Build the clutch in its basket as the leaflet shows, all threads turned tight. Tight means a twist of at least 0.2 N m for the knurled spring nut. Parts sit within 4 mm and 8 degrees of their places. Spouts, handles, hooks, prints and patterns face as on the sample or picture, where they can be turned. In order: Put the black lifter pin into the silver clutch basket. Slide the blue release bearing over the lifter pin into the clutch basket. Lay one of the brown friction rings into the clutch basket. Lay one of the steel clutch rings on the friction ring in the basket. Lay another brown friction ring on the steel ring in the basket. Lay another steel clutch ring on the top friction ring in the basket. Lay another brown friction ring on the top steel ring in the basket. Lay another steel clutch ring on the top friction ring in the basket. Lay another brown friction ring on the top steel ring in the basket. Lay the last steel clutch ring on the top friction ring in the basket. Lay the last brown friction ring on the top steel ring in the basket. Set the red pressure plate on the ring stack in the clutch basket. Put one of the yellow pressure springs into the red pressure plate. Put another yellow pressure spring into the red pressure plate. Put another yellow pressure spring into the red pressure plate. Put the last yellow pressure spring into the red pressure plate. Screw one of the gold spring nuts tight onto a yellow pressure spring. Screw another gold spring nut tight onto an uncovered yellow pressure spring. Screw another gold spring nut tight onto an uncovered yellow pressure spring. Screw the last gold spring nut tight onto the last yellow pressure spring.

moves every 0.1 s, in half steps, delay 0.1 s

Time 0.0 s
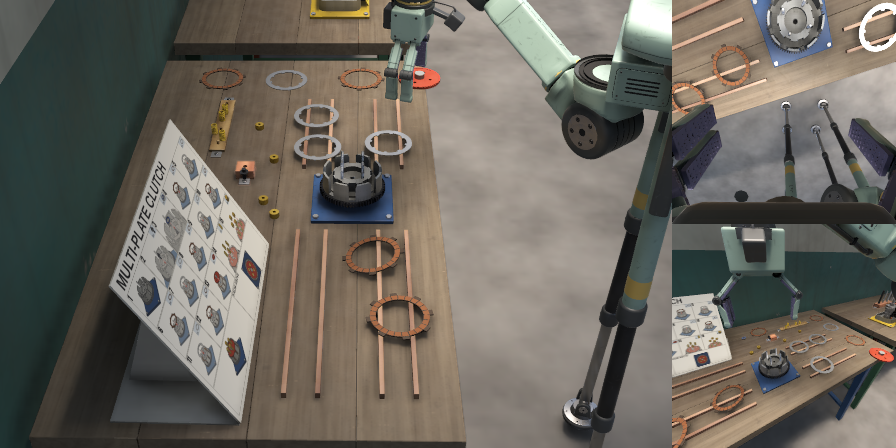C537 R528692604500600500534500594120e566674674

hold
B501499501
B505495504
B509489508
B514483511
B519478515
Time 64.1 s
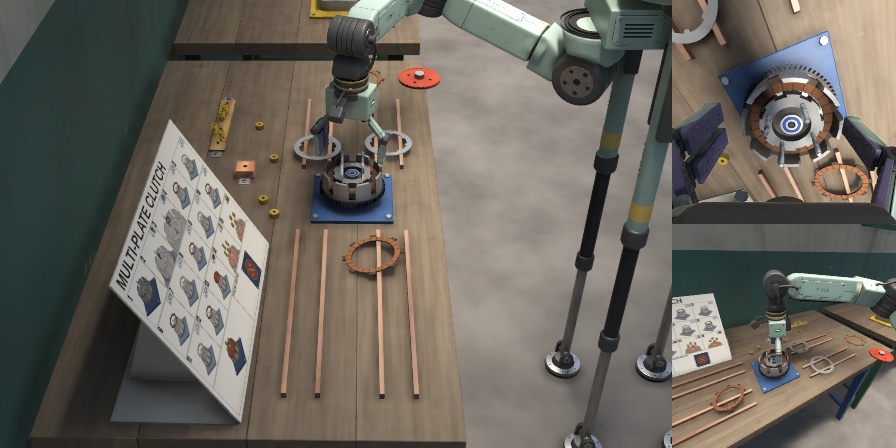C537 R503741626500600500593500464110e545691705

R463520623500484500500
R448526616500484500500
R437534601500484500500
R437538581502486500500
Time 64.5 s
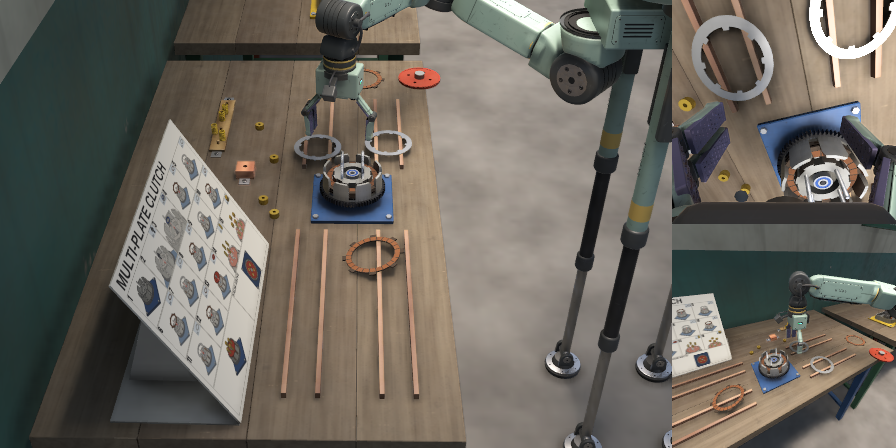C537 R496745650500600499597500474107e552696720

R451546556502492500500
R472548528502496500500
R487544509
R496534502
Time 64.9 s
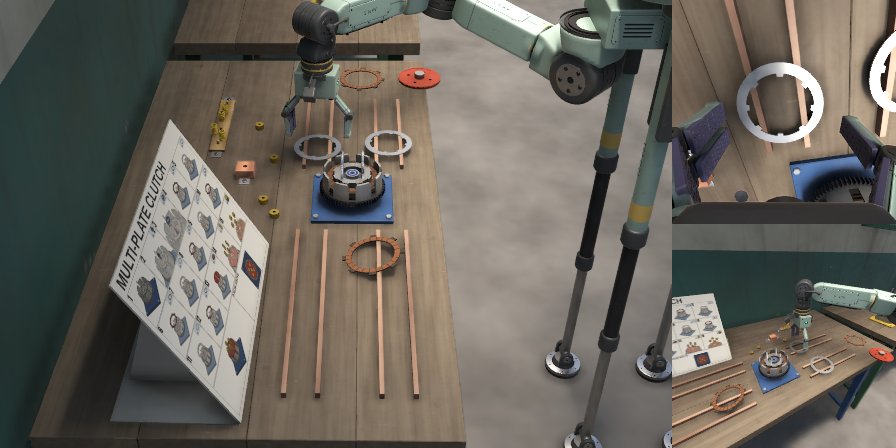C537 R486754663501600499598499481107e552702723

R500522498
hold
hold
R500498500
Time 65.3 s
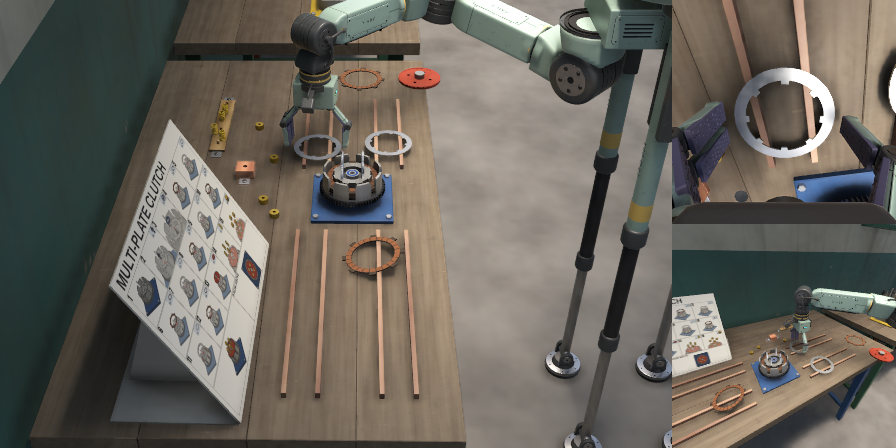C537 R485759663500600500598500482107e552704723

hold
hold
R500504500
R502510500
R502516500
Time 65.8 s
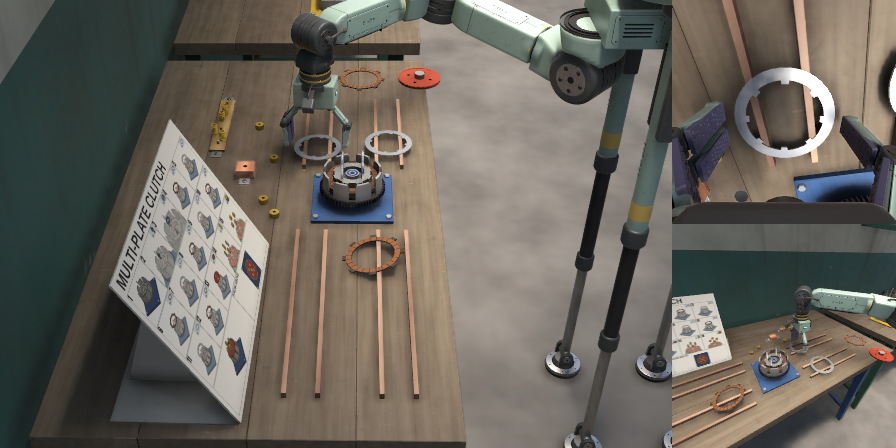C537 R485759663500600500598500482107e552704723

R500516502
R500512502
hold
hold
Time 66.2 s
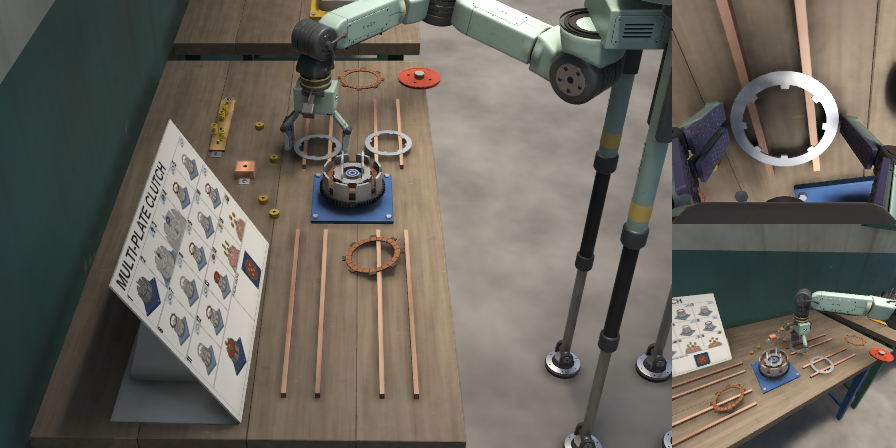C537 R485762663500600500598500481107e552706723

R500500498500500500483
hold
hold
hold
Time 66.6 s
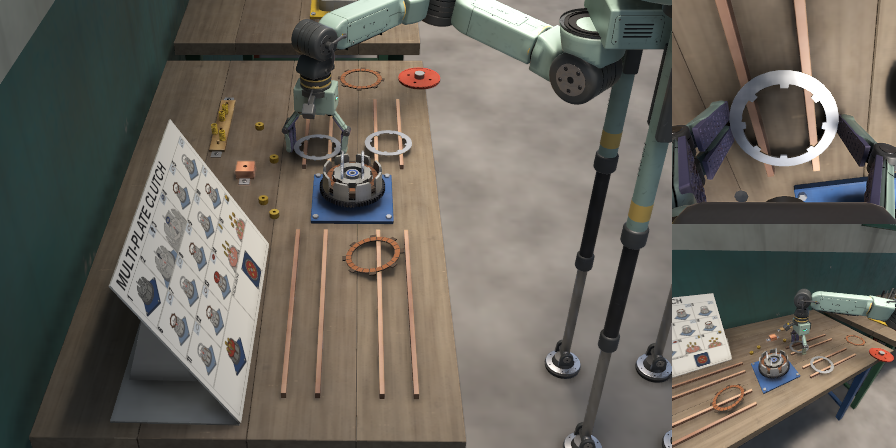C537 R485762663500600500598500481098e552706723

hold
hold
hold
R500500500500500500490
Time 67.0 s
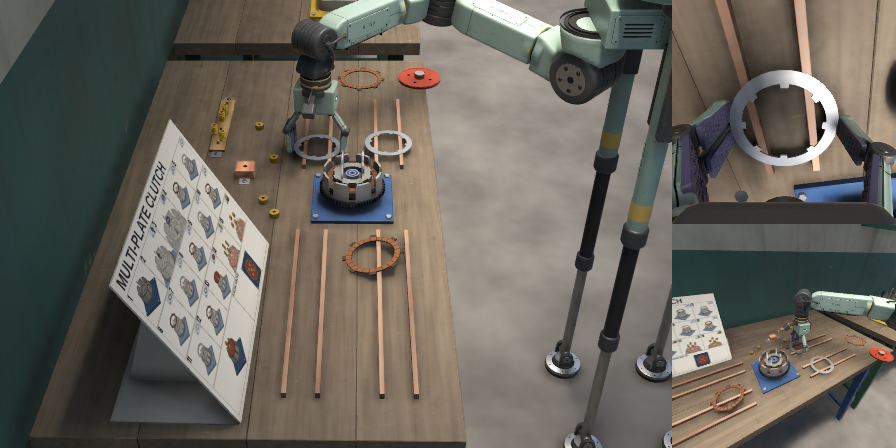C537 R485762663500600500598500481097e552706723

hold
hold
hold
hold
R500490500
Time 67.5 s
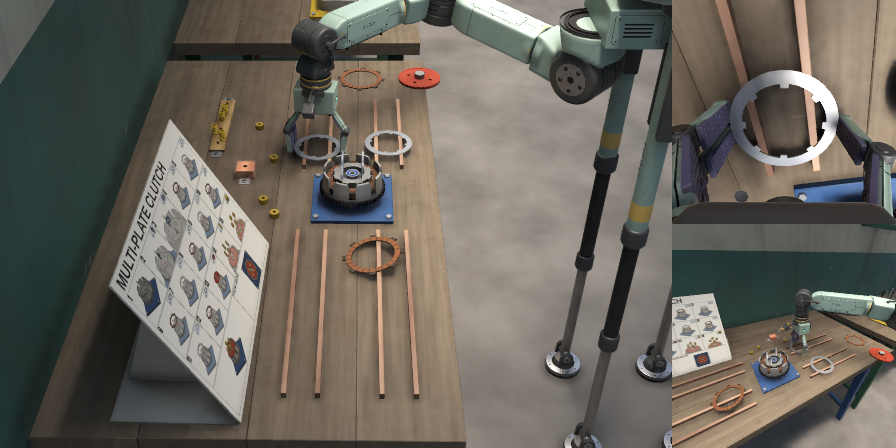C537 R485762663500600500598500481097e552706723

R502474498
R505448492500498500500
R508428479
R518418451500494500500
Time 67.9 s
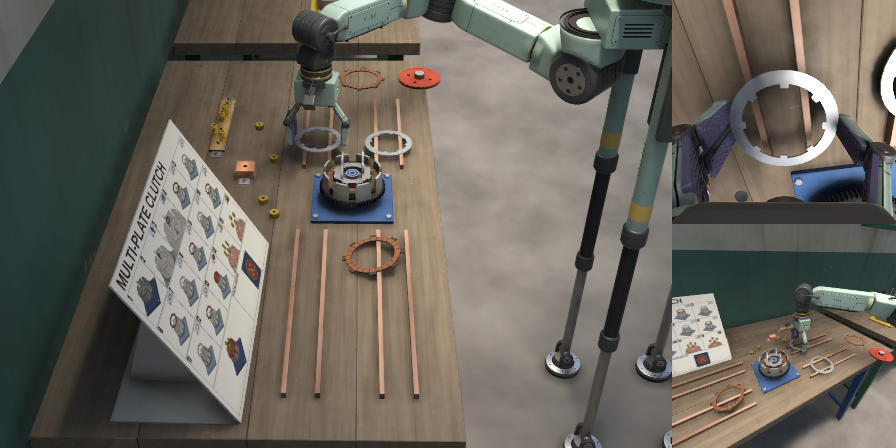C537 R486754662500600500598500482097e552703723

R528420428500492500500
R536432411500490500500
R541444399500488498500
R543460393500488498500
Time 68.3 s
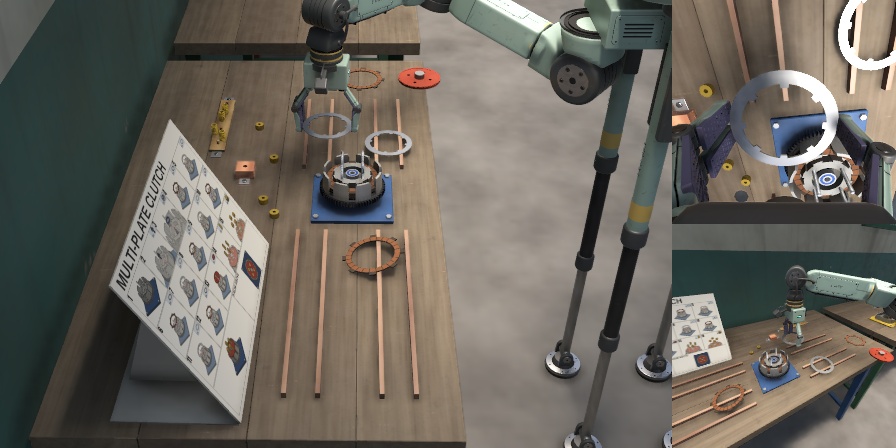C537 R492739646500600500599500488097e550695716

R544470389500488500500
R540486403500488500500
R533496417500490500500
R521508446498494498500
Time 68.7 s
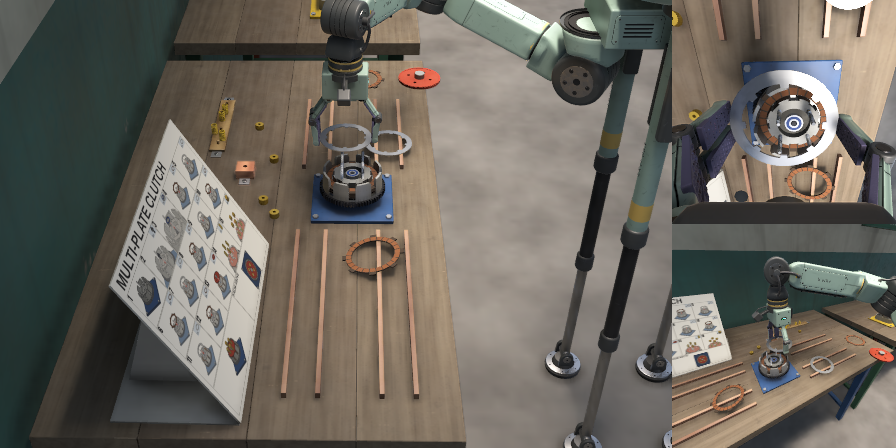C537 R501734625500600501600500497097e545690703

R513514469
hold
hold
R500500500
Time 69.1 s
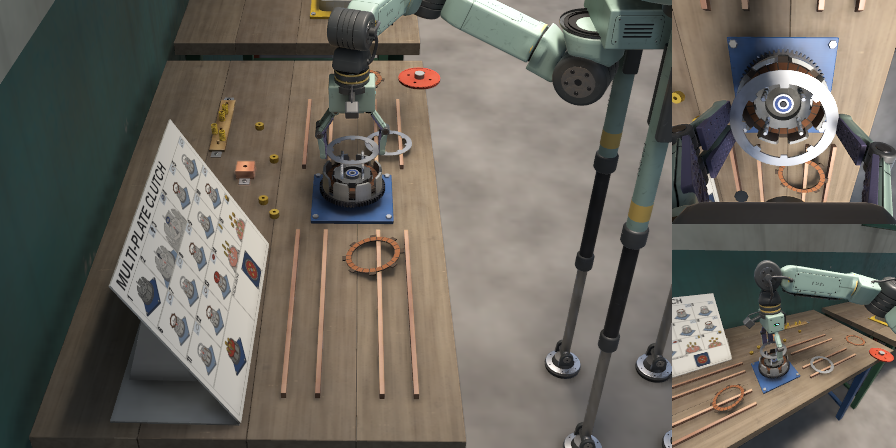C537 R504736619501600500600499499097e542690699

R500500500
R500502500
R500508500
R498516500
R498526500
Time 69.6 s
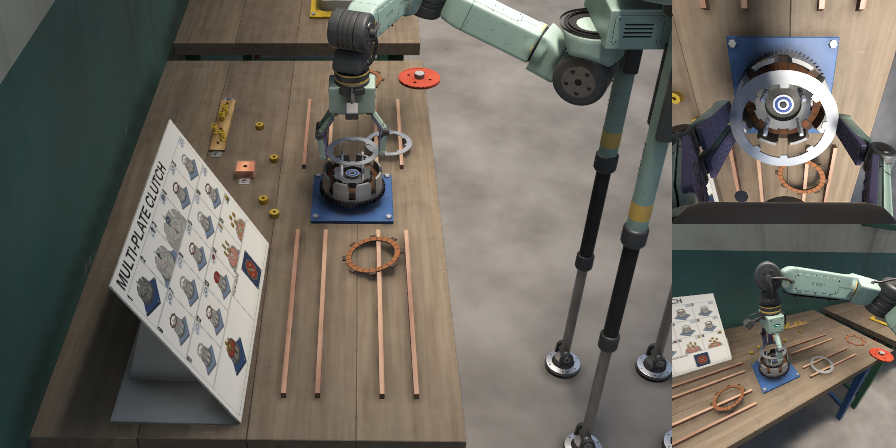C537 R504737619501600500600499499097e542691699

R500534500500498502500
R500536500
R500530502
R500518500
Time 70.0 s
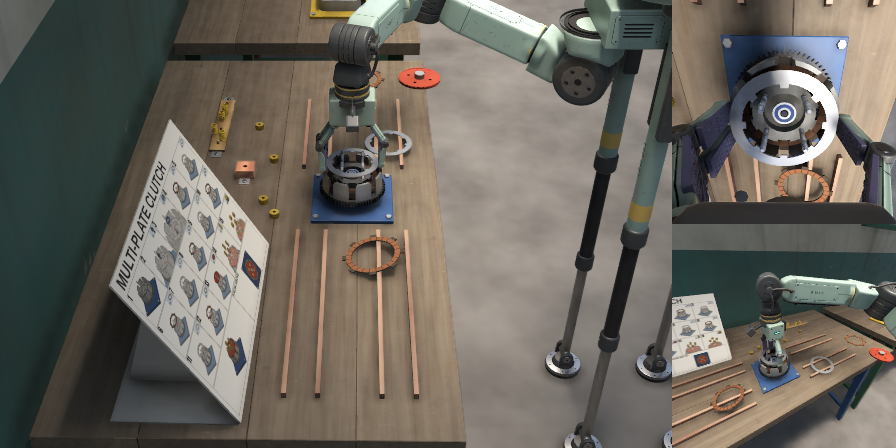C537 R503744619500600500600500499097e542693700

R500508500500500500510
R500502500500500500508
R500500500
hold
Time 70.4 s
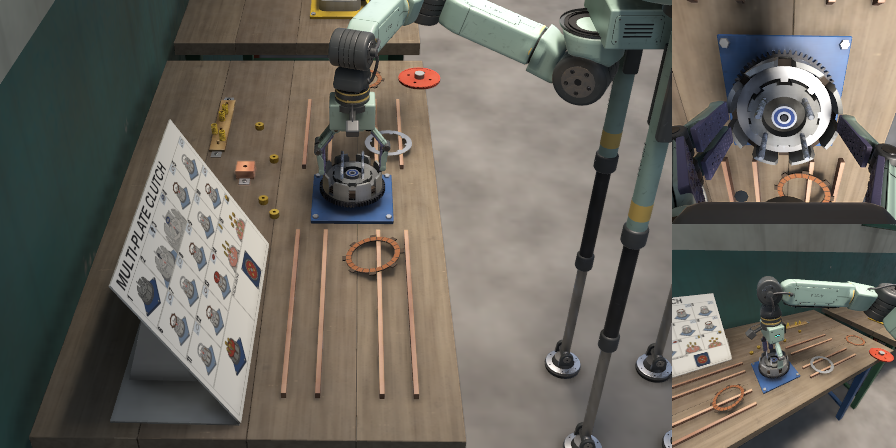C537 R503745619500600500600500499105e541694700

hold
hold
R500488502
R501476510500504500500
R502476542500514500500
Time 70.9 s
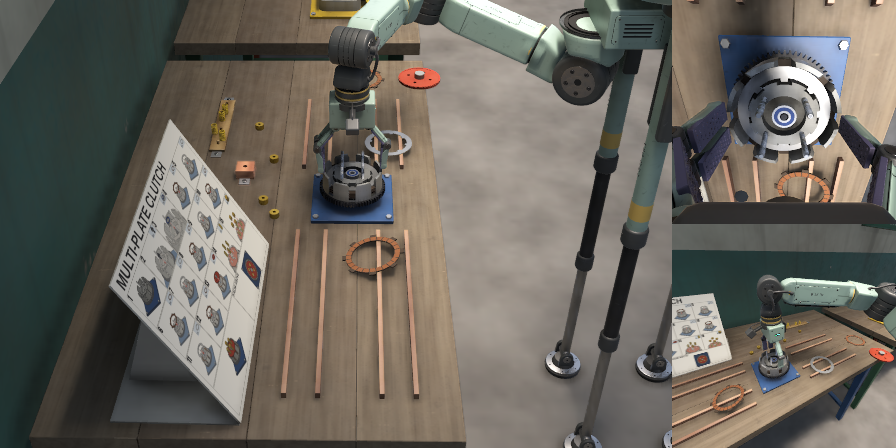C537 R504744619500600500600500499105e541694700

R504486577500522500500
R505496609500530500500
R507500627500536498509
R506504637500540498500e566508596
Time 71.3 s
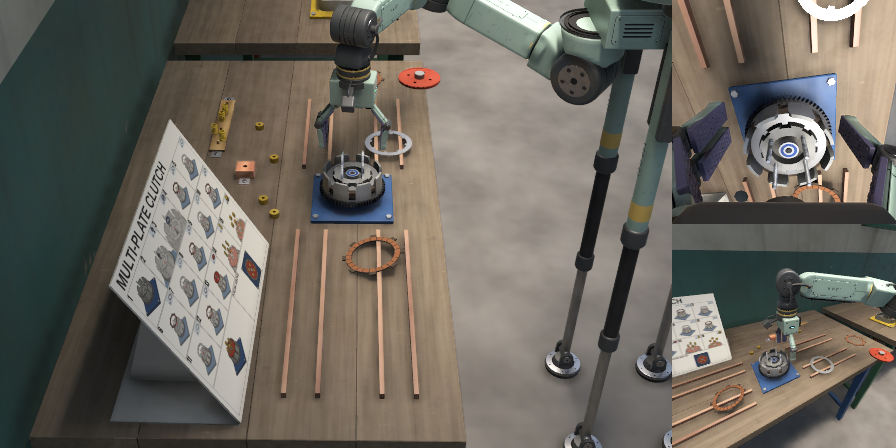C537 R504741637500600500598500482105e548692711

R506506637500540500500e571514590
R506510637502540500500e573510580
R508510637502540498500
R506510637500540498500
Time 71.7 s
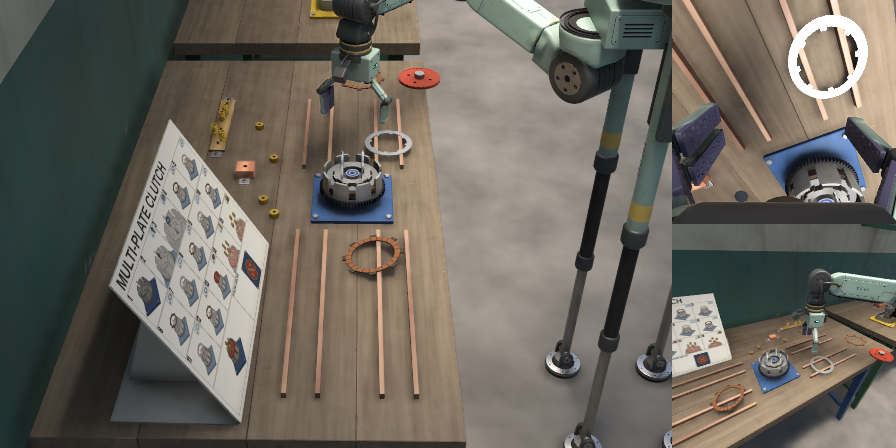C537 R505742665500600500589500454114e562694731

R506512637500538500500
R506514637502538500500
R507514633502538500500
R506516637502540500500
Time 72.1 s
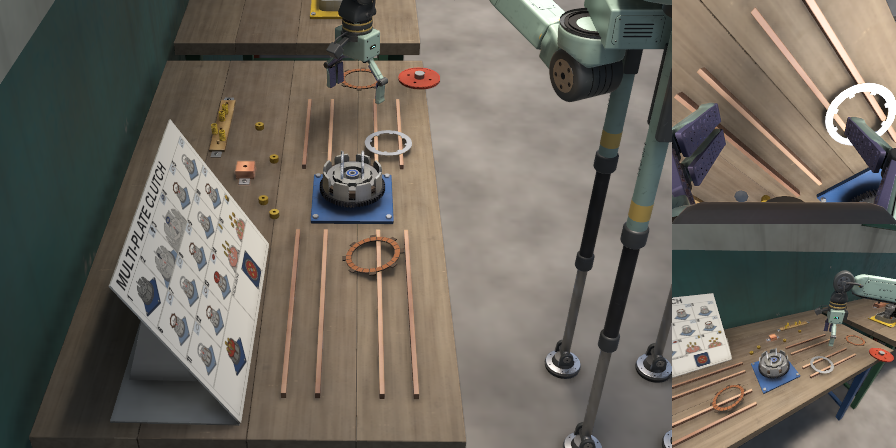C537 R507745694500600500573500431114e579696743

R507516635500538500500
R507518633500538500500
R507520631502538500500
R505522627502536500500
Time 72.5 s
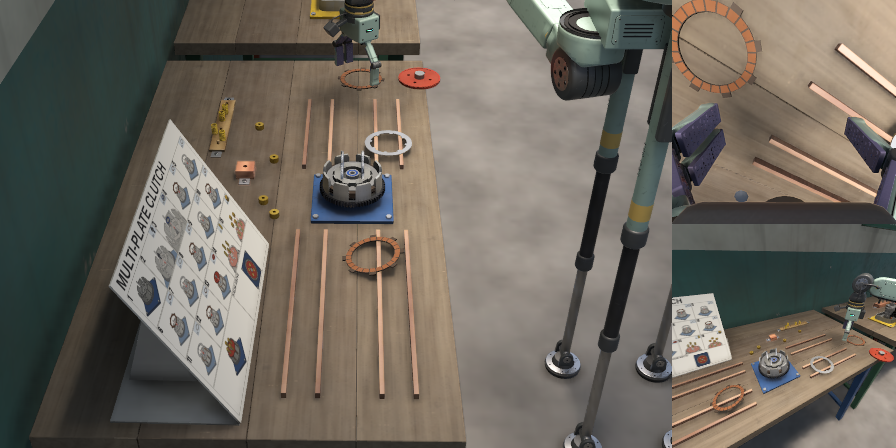C537 R508749722500600499550499413114e592699750

R504526615502534500500
R503534583502524500500
R504540550502514500500
R500542522502506500500
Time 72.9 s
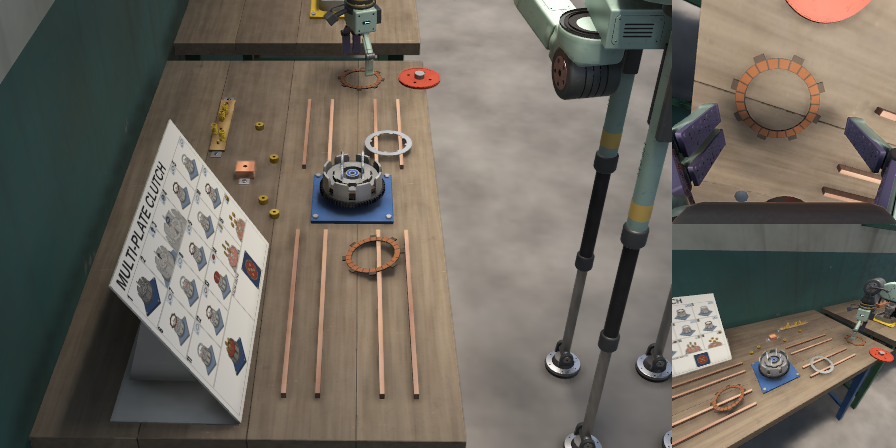C537 R509755743500600499531499405114e598702753

R499536506
R498520498
hold
R500500500
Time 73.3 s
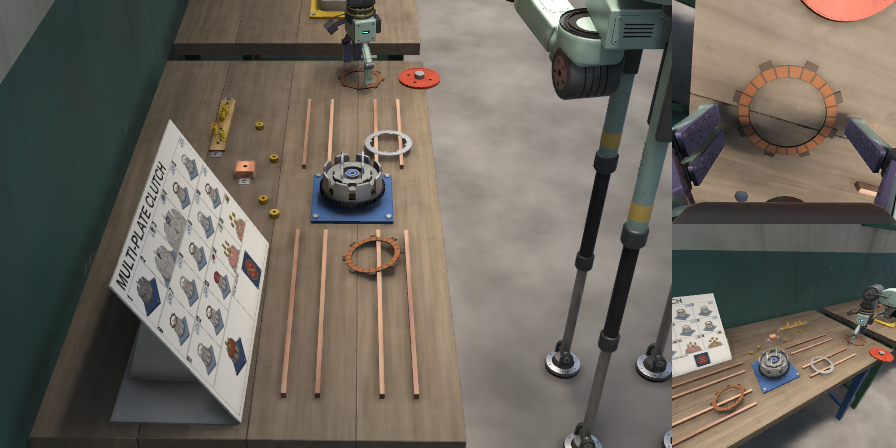C537 R509761745500600500529500404114e598705753

hold
R500502500
R502508500
R504514498
R502518498
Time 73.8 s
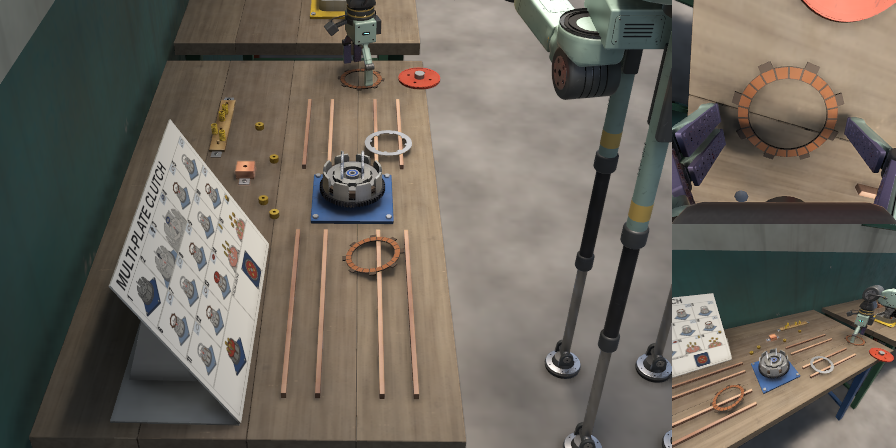C537 R509762745500600500529500404114e599705754

R500520498
R500514500
hold
R502502500
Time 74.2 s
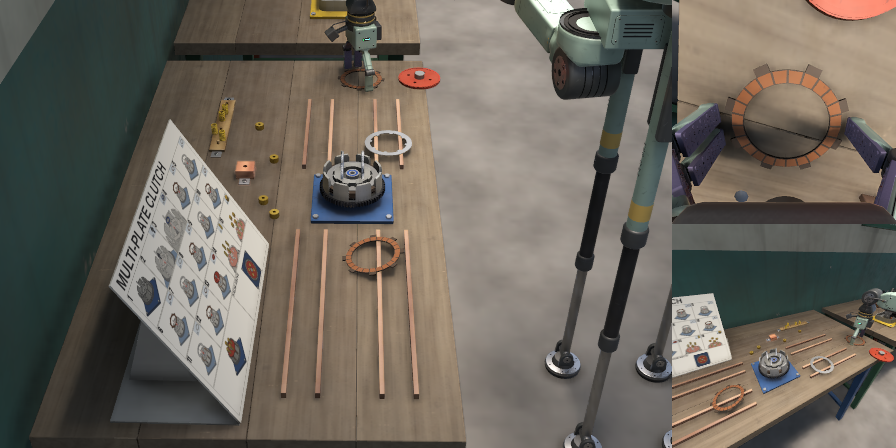C537 R509765745500600500529500404114e599707754

R500502500500500500485
hold
hold
hold
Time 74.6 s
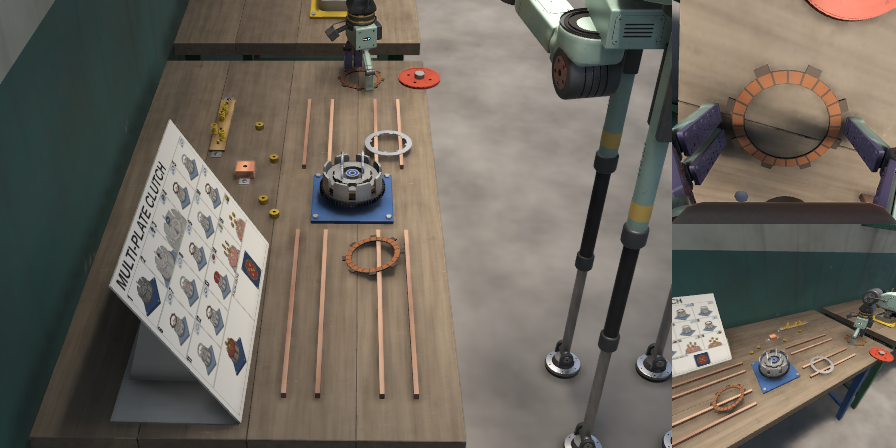C537 R509765745500600500529500404111e599707754

hold
hold
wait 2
R500498502500502500494
R500482498500500500500
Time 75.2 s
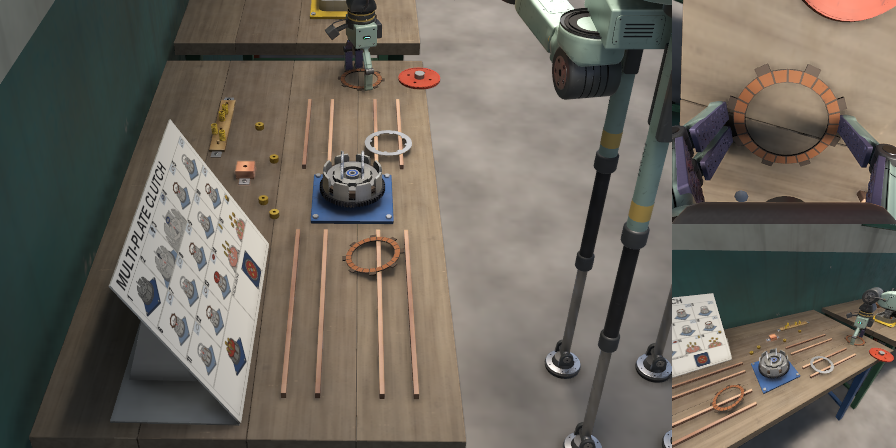C537 R509764745500600500529500404103e599707754

R500452480500496500500
R498430456500492500500
R494430423500484500500
R493440395500478500500
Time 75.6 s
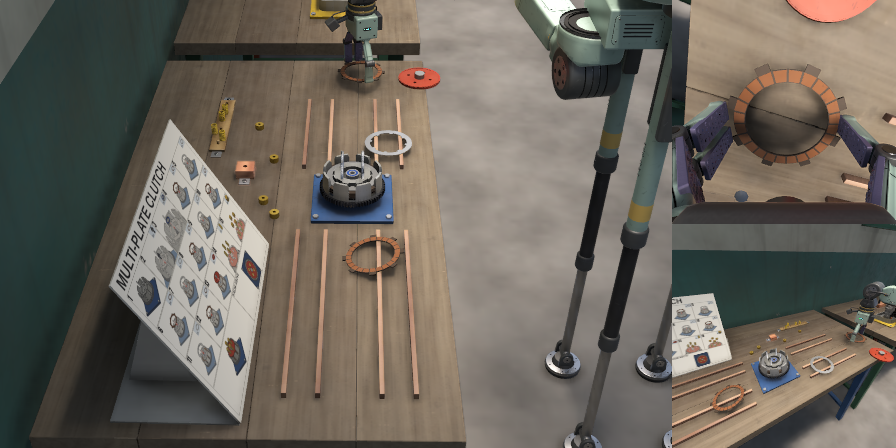C537 R509755741500600500532500405103e599702753

R492452379500476498500
R493460375500476498500
R491466371498474500500
R493472375498474500500
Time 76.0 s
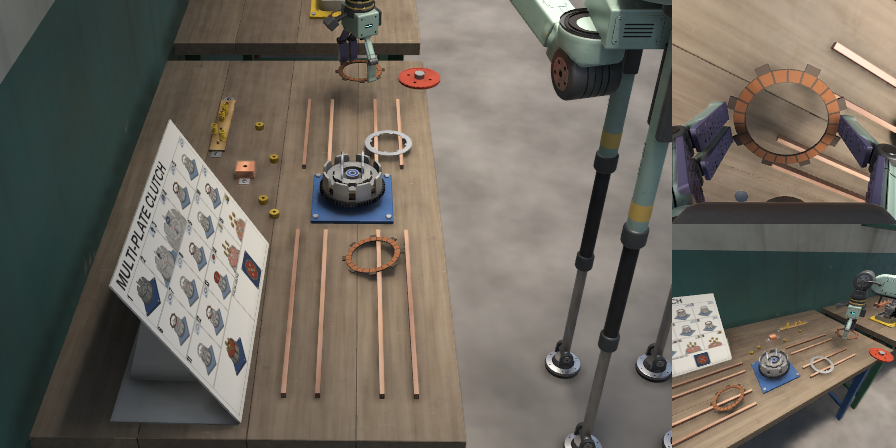C537 R508745717500600501547501412103e591695749

R493476373498474500500
R493478371498474500500
R493480373498476500500e431490456
R491482369498474500500e426492450
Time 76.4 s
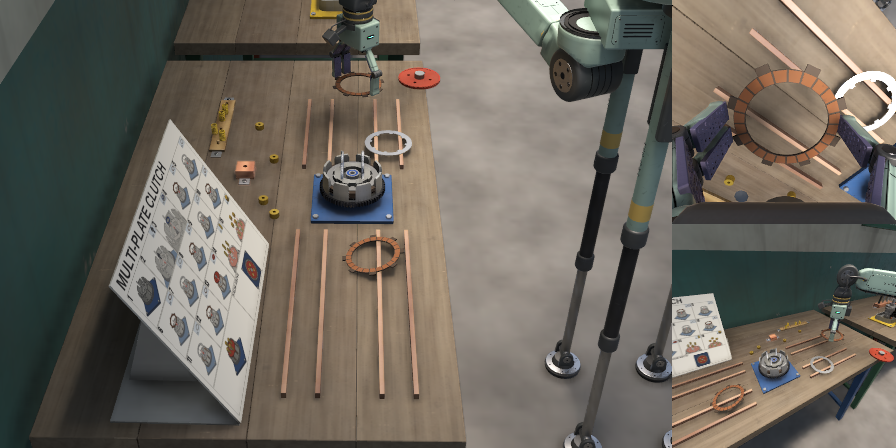C537 R507739690500600500563500422103e579691742

R491486369500474500500
R491486369500474500500
R493488371498474500500
R493490369498474500500
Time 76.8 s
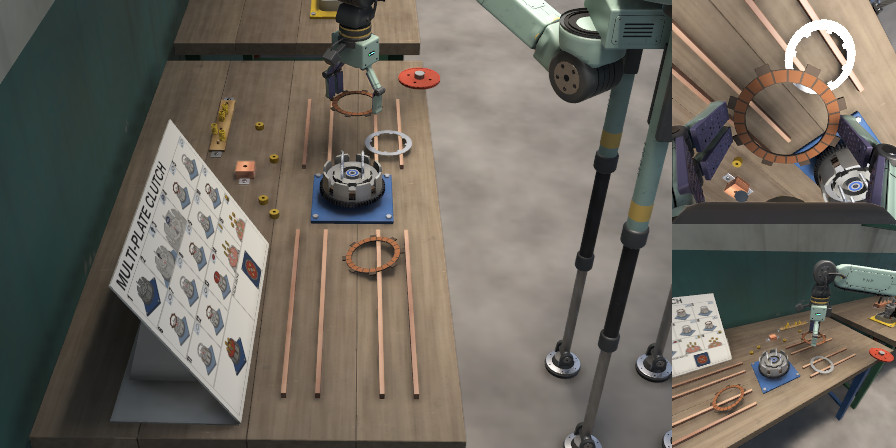C537 R505736663500600501576500435103e564689729

R493494371498474502500
R493496375500474502500
R492500385500478500500
R492504401498482500500
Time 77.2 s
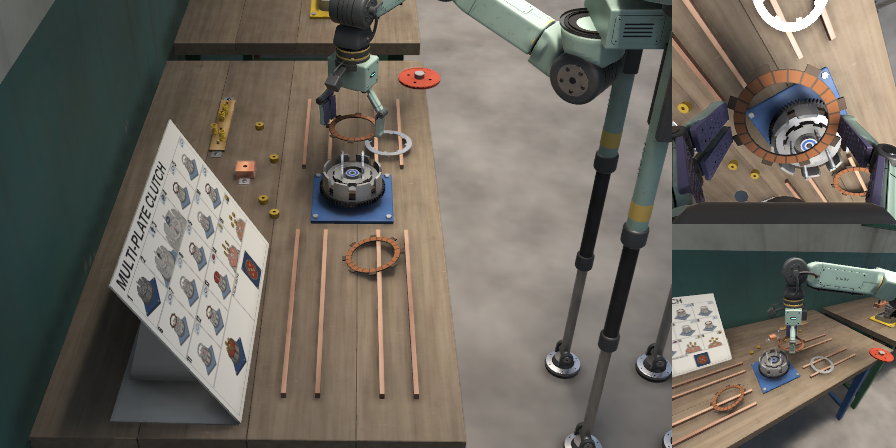C537 R504734636500600500587500451103e550687712

R496510429498486502500
R497510460498490502500
R499508484
hold
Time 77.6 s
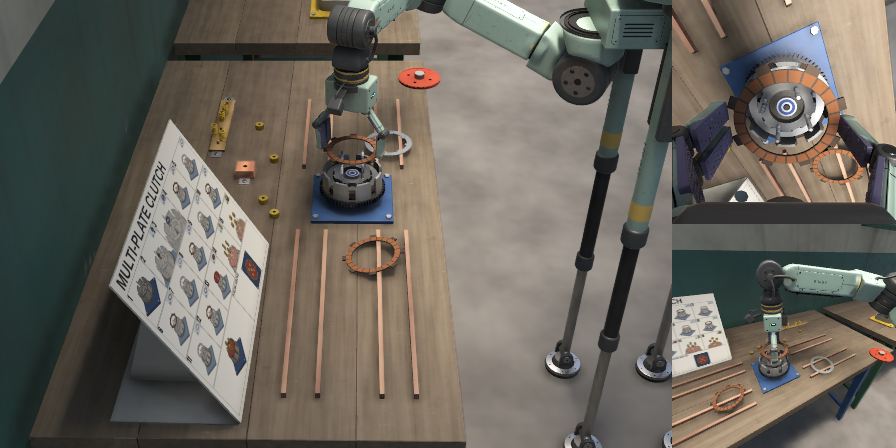C537 R503736620500600500592500461103e544688699

R500500500
hold
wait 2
R500508500
R500518500
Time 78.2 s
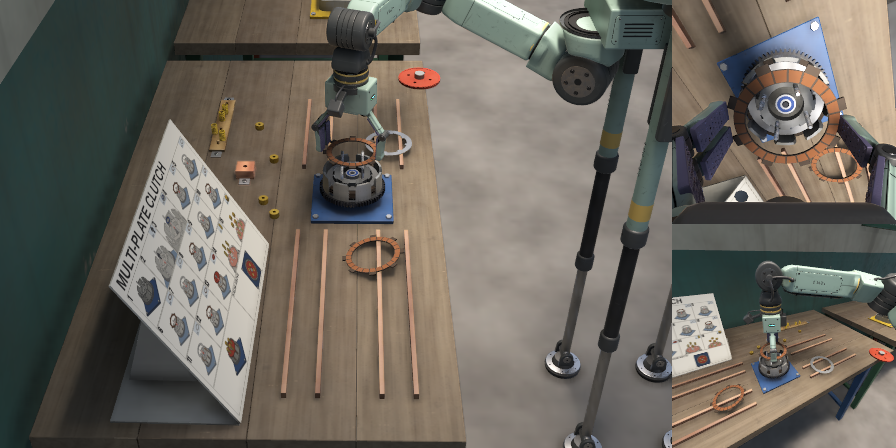C537 R503736619500600500592500461103e543688699

R500528500
R498534500
R500534502
R500530502
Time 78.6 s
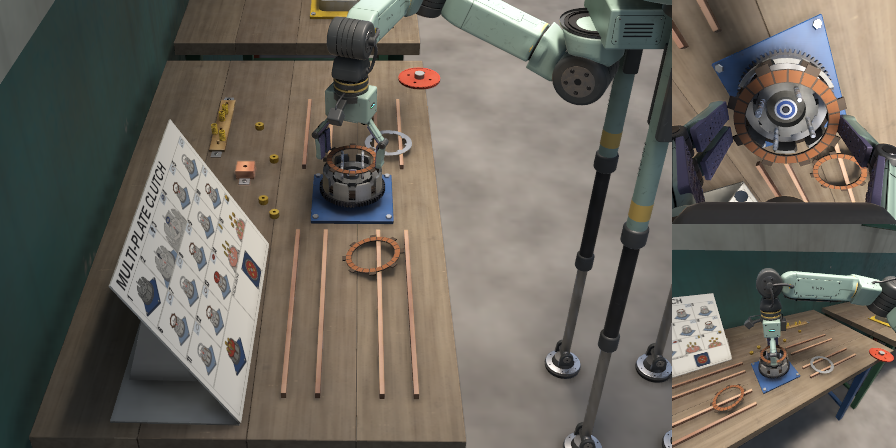C537 R503741619500600500592500461103e543690700

R500518500
R500508500500500500510
R500502500500500500508
hold
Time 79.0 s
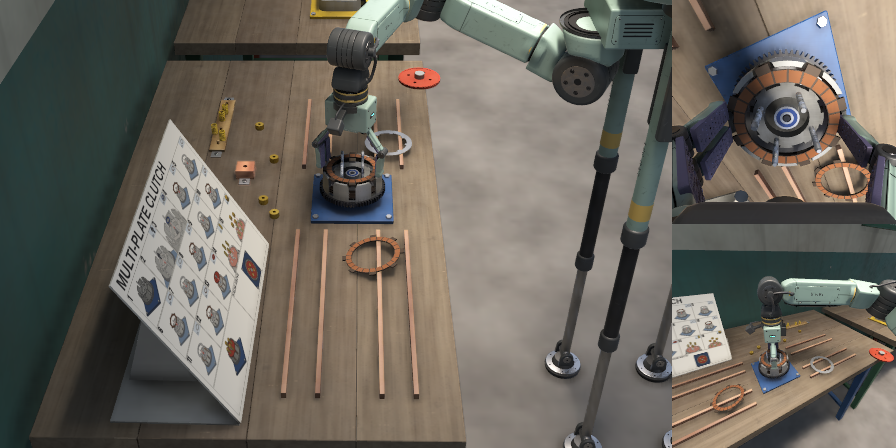C537 R503746619500600500592500461104e542692700

hold
hold
hold
R500488502
R503476508
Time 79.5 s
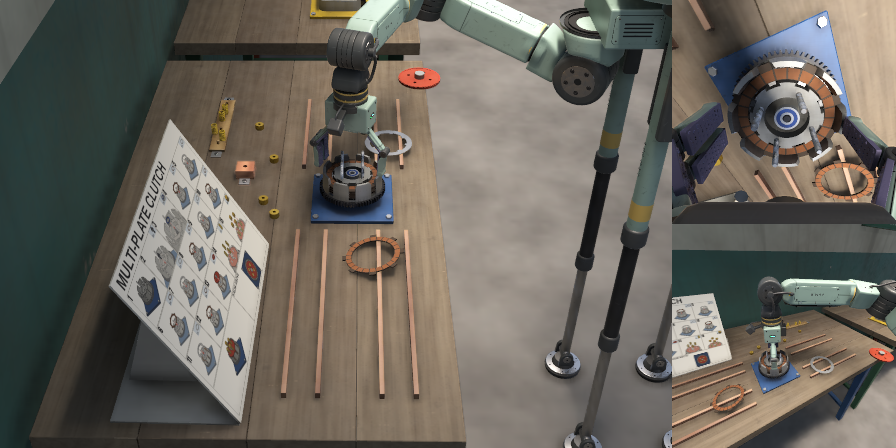C537 R503746619500600500592499461111e542692700

R515474533500496500500
R529484563500492500500
R540498596500488500500
R548508615500484500497
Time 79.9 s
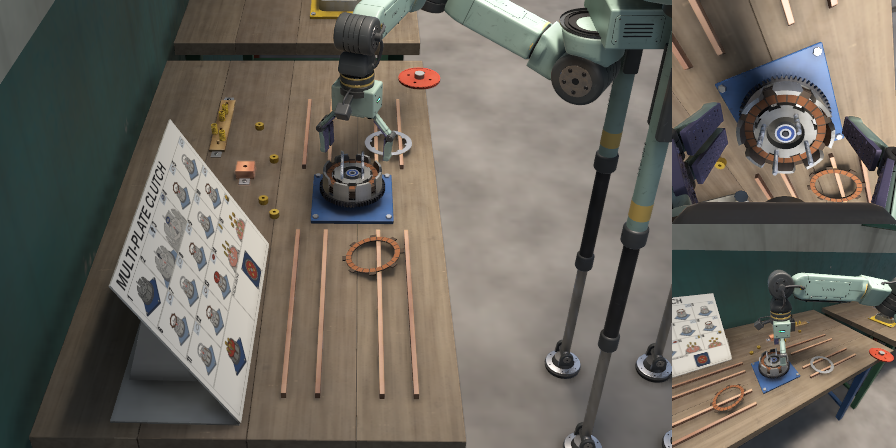C537 R507741628500600499593500464111e546690707

R552518621502484500500
R554526623502484498500
R549532613500486498500
R545538604500488498500
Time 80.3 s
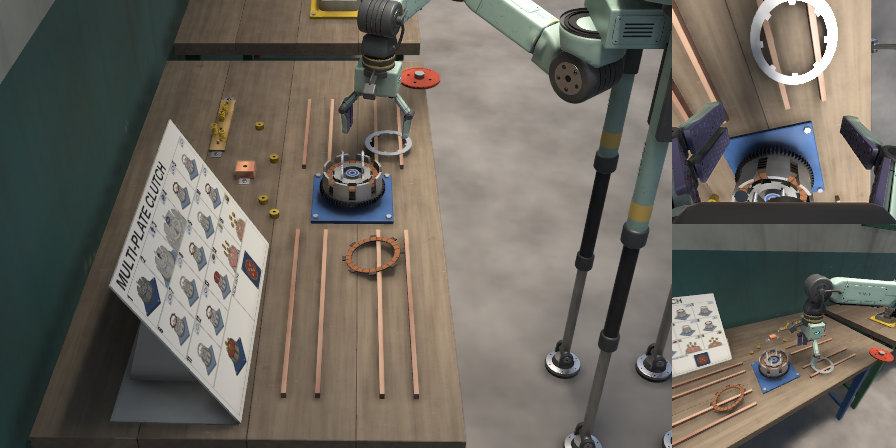C537 R517745653499600500597501475108e561694729

R532544573502492498500
R519550542502494498500e530536531
R507548515
R502538504
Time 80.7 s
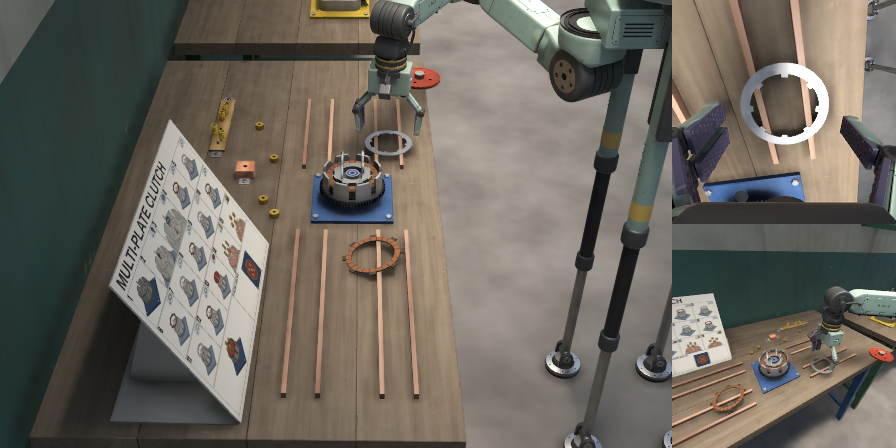C537 R523755667499600500598500481108e573701741

R500520500
R500506500
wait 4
R498500500
hold
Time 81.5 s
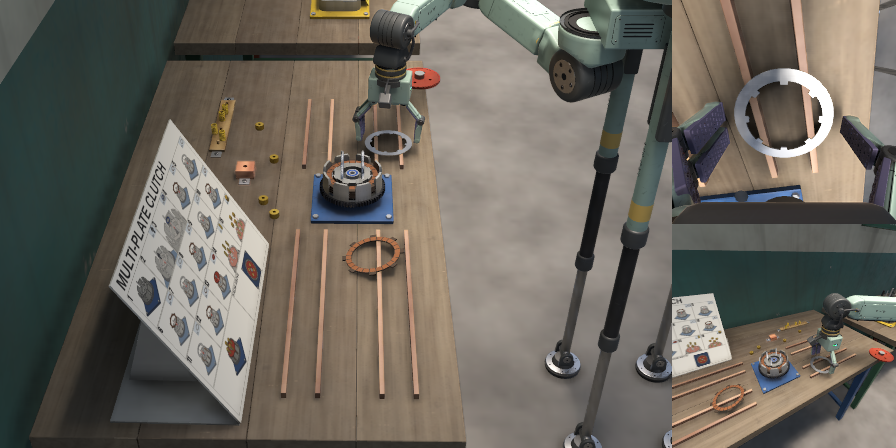C537 R523758667500600500598500481108e573704742

hold
hold
R500504500
R500510500
R500516500500498500500
